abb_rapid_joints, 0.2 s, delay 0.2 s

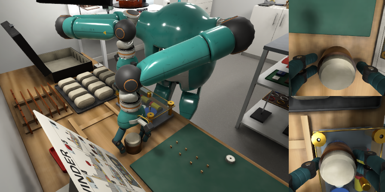R joints 114 55 -67 119 98 -94 -68, 415 -67 884, 0 0 -100, -93 38 0, 49, tips 0 -33 145, 12 33 146, -12 33 146. L joints 131 39 -107 70 -65 72 29, 603 54 825, 0 1 -100, 92 -39 0, 66, tips 0 42 145, 12 -41 146, -12 -41 146. Torso joints 360. Base. Camera 953 273 1291, -73 -37 -57, -45 89 -1
T_ROB_R: MoveAbsJ [114.5,54.6,-67.2,118.5,98.3,-94.3,-67.6], vmax, fine, tool0;
T_ROB_R: g_MoveTo 48.8;
T_ROB_R: Set_thumb [0.0,-32.6,144.6];
T_ROB_R: Set_index [11.5,33.3,146.2];
T_ROB_R: Set_middle [-11.5,33.4,146.1];
T_ROB_L: MoveAbsJ [131.4,38.7,-106.8,70.3,-64.8,71.7,29.1], vmax, fine, tool0;
T_ROB_L: g_MoveTo 65.7;
T_ROB_L: Set_thumb [0.0,42.2,145.0];
T_ROB_L: Set_index [11.5,-40.5,146.4];
T_ROB_L: Set_middle [-11.5,-40.6,146.4];
Set_torso [360.0];
Set_base [0.0,0.0,0.0];

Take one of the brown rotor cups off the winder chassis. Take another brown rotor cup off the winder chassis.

T_ROB_R: MoveAbsJ [114.4,54.5,-67.3,118.7,98.1,-94.2,-67.4], vmax, fine, tool0;
T_ROB_R: g_MoveTo 34.0;
T_ROB_R: Set_thumb [0.0,7.1,127.9];
T_ROB_R: Set_index [11.5,0.5,136.2];
T_ROB_R: Set_middle [-11.5,2.3,136.4];
T_ROB_L: MoveAbsJ [134.2,40.0,-105.5,70.3,-63.5,75.1,28.8], vmax, fine, tool0;
T_ROB_L: g_MoveTo 51.9;
T_ROB_L: Set_thumb [0.0,31.7,145.0];
T_ROB_L: Set_index [11.5,-31.2,146.3];
T_ROB_L: Set_middle [-11.5,-31.2,146.4];
Set_base [0.1,0.0,0.0];
